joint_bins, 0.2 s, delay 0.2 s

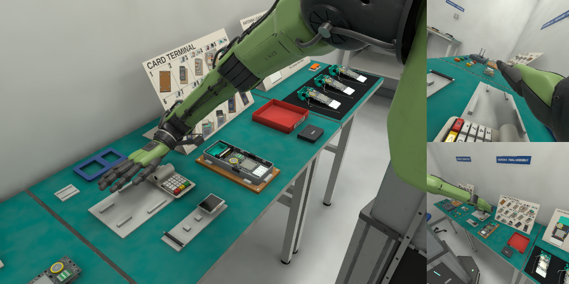R joints -34 51 37 69 55, 194 -558 854, 47 23 -85, 87 7 49, 28, tips 55 104 74, 26 140 101, 5 153 102, -18 144 97. Torso joints 827. Base. Camera 455 33 1443, -53 -63 -57, -76 65 0

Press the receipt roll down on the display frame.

127 129 130 128 129 76 128 128 128 128 128 128 128 128 128 128 128 128 119 128 128 128
